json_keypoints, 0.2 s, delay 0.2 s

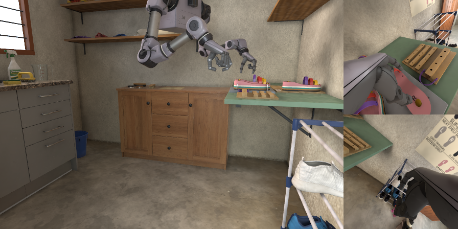R 439 -300 1016, 0 0 -100, 94 34 0, 12, tips 15 27 108, 23 65 110, 5 44 74, -11 40 66, -27 38 59. L 358 307 999, -5 -26 -96, -100 6 4, 48, tips 15 -3 125, 24 -89 126, 5 -44 74, -11 -40 66, -27 -38 59. Base. Camera 893 -1246 1049, -59 78 -22, 80 61 0
{"right": {"points": [439.6, -300.0, 1136.0, 424.4, -305.5, 1016.0, 454.4, -294.7, 1015.9], "thumb": [15.3, 27.4, 108.3], "index": [22.5, 65.1, 110.1], "middle": [5.0, 43.7, 74.0], "ring": [-11.3, 39.7, 65.8], "little": [-27.1, 37.6, 59.4]}, "left": {"points": [364.0, 338.7, 1115.0, 323.7, 309.5, 1000.7, 391.5, 305.1, 998.1], "thumb": [15.2, -3.3, 124.7], "index": [24.3, -89.1, 125.5], "middle": [5.0, -43.5, 74.2], "ring": [-11.3, -40.0, 66.0], "little": [-27.1, -37.9, 58.9]}, "base": [0.0, 0.0, 0.000]}

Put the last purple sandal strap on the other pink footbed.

{"right": {"points": [439.6, -300.3, 1136.0, 424.3, -305.7, 1016.0, 454.7, -294.7, 1016.0], "thumb": [15.3, 27.3, 108.1], "index": [22.6, 65.1, 110.0], "middle": [5.0, 43.7, 74.1], "ring": [-11.4, 39.7, 65.9], "little": [-27.3, 37.5, 58.9]}, "left": {"points": [347.5, 313.7, 1104.5, 323.3, 268.2, 990.9, 389.7, 283.9, 990.9], "thumb": [15.3, -3.2, 124.7], "index": [23.9, -89.4, 125.5], "middle": [5.0, -43.5, 74.3], "ring": [-11.3, -39.7, 66.0], "little": [-27.4, -37.8, 59.0]}}
